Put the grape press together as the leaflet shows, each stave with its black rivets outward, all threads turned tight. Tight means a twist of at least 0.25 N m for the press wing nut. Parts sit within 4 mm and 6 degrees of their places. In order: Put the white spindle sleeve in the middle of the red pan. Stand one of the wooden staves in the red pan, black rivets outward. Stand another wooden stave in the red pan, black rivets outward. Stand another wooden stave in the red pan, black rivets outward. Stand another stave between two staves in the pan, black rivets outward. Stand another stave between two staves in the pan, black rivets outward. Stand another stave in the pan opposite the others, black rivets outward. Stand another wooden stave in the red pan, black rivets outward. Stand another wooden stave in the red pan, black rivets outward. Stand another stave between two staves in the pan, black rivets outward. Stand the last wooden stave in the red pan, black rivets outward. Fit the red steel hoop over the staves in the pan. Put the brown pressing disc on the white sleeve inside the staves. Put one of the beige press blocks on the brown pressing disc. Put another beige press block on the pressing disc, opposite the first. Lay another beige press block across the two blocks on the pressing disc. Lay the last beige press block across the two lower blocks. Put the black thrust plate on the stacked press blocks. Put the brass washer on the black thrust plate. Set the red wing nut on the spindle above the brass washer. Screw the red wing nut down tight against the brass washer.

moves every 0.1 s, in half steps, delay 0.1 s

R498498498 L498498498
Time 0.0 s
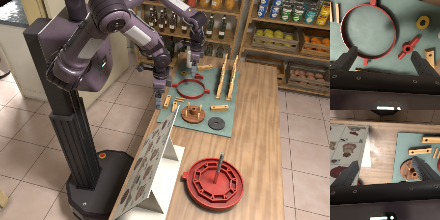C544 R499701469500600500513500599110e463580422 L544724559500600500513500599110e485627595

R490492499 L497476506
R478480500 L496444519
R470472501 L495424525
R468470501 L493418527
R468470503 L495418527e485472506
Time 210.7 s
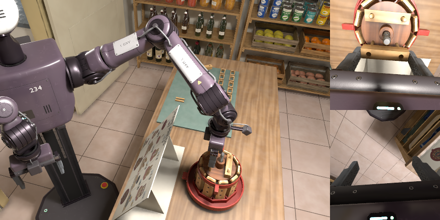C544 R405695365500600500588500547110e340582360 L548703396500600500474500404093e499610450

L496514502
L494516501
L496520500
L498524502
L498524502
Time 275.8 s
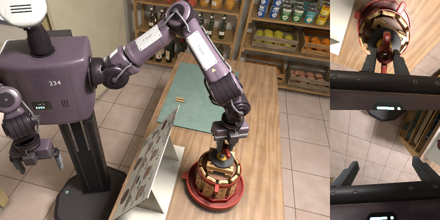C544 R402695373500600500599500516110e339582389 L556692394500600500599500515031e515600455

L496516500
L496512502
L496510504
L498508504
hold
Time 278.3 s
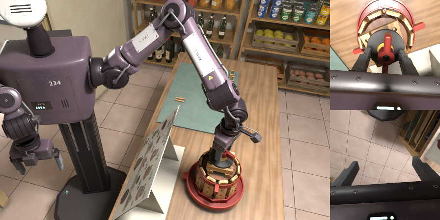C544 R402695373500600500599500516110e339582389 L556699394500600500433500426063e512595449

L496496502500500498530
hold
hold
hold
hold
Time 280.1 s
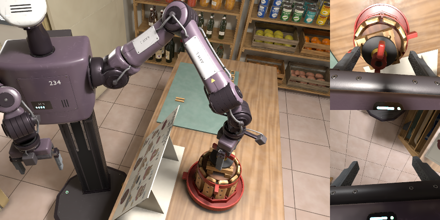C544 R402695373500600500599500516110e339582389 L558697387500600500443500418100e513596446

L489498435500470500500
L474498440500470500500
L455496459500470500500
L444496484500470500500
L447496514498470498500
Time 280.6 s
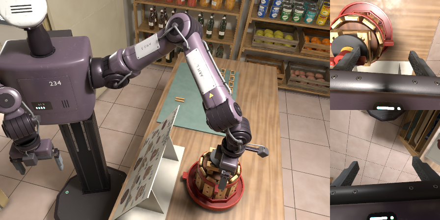C544 R402695373500600500599500516110e339582389 L552697372500600501470501405100e515600435

L458498539498470500500
L482500558500470502500
L507500568500470500500
L535500563500470500500
L557500548500470500500
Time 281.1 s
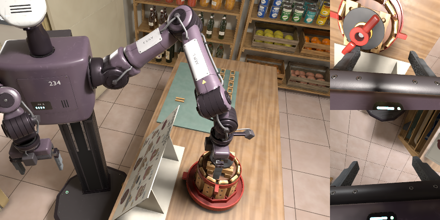C544 R402695373500600500599500515110e339582389 L548697384500600499498499400100e517601449

L575500524502470500500
L580498499502470500500
L569498472500470500500
L549500452500472498500
L520498442500472498500
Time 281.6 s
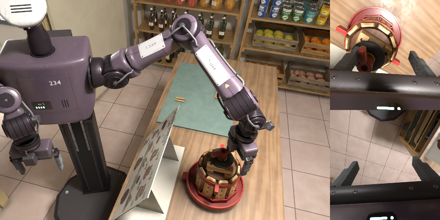C544 R402695373500600500599500516110e339582389 L567698384500600500528500404100e520605443

L494498442500470500500
L469496457500470500500
L451498477498470498500
L442498506498470498500
L448498538500470500500
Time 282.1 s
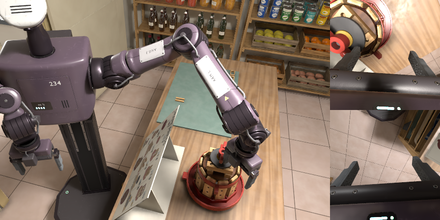C544 R402695373500600500599500516110e339582389 L562698373500600500554500416100e521608434

L466496562500470500500e507504566
L486498574500470500500e497494565
L512498577500470502500e493494551
L538498570500470502500
L560500552502470500500
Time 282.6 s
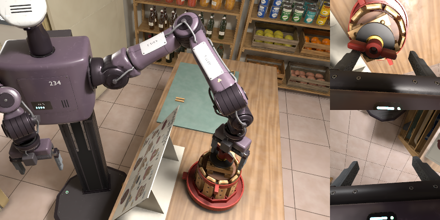C544 R402695373500600500599500515110e339582389 L559698390500600499576500435100e521608451

L571500529502470500500
L570500497500470500500
L557500472500472500500
L532500456500472498500
L503498449500470498500
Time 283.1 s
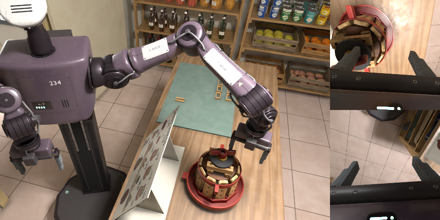C544 R402695373500600500599500516110e339582389 L577698391499600500591501459100e524612444

L473496457500470498500
L453496471500470498500e495492494
L437498497500470500500e493484525
L432496523498470500500e493484549
L443498552498470500500e493488567
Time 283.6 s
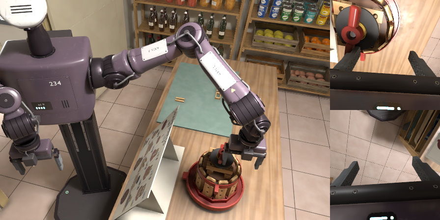C544 R402695373500600500599500516110e339582389 L567699383501600500599500487100e523611441

L462498573500470500500e487484568
L487500582500470502500e486488560
L511500581500470502500
L537500566500470502500
L555498546502470500500
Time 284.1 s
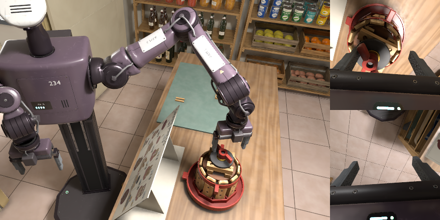C544 R402695373500600500599500515110e339582389 L563699402500600499599500517100e519608460

L560498516502470500500
L555500490500472500500
L535500466500472500500e516514446
L511498451500470498500e506500443
L481498450500468498500e502498464
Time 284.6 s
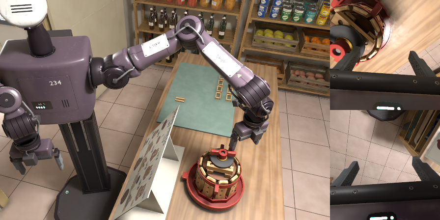C544 R402695373500600500599500516110e339582389 L577699401499600500590501544100e523611453

L453496459500470498500
L433496479500470498500e496494517
L424498502498470500500e490488535
L428498526498470500500
L442498542500470500500
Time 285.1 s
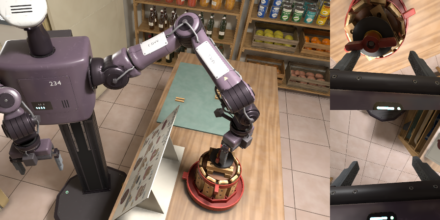C544 R402695373500600500599500516110e339582389 L562699394501600500573500568100e521609454

L461498544500470502500
L476500535500472502500
L484502504500484502500
L489502473500496500462e509502471
L499504458e512502459
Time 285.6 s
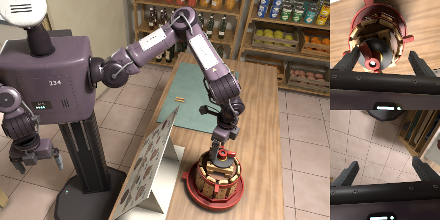C544 R402695373500600500599500515110e339582389 L554700400500600500556500583100e519609464

L506504461
L504500479
hold
L498496504
hold
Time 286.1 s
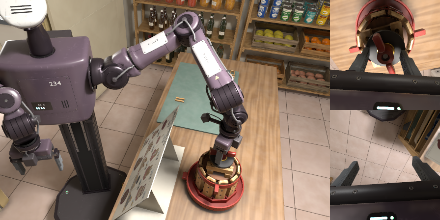C544 R402695373500600500599500516110e339582389 L556700393500600500556500583062e521610458

L496498502500500500500
hold
L498500500
hold
hold
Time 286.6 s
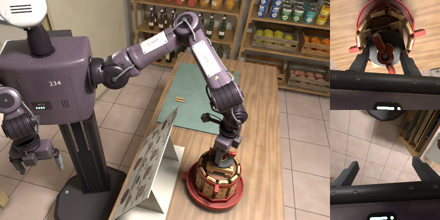C544 R402695373500600500599500515110e339582389 L556701393500600500556500583062e521610457

L496496504500500500460
L496496502500500500460
L498498502500500500460
hold
hold
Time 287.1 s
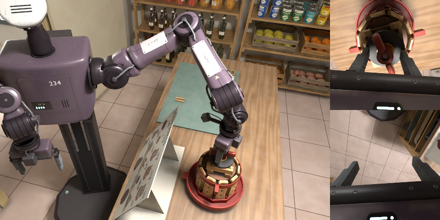C544 R402695373500600500599500516110e339582389 L556700393500600500556500583058e521610457

L496498502500500500460
L496498502500500500464
hold
hold
hold
L496496502500508498500
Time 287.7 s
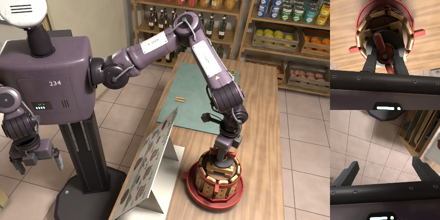C544 R402695373500600500599500516110e339582389 L556701393500600500556500583029e522610457

L496496502500544498500
L496496502500584498500
L496498502500600498500e486472483
L498498502500602500500
L498498502500604500500
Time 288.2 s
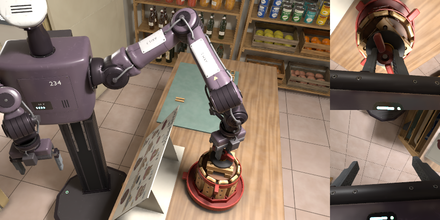C544 R402695373500600500599500516110e339582389 L556701393500600500594500534029e519606456

L498498502500604500500
L498498502500598500500e482472480
L498496502500588500500
L498496502500578500500
L498498502500568500500
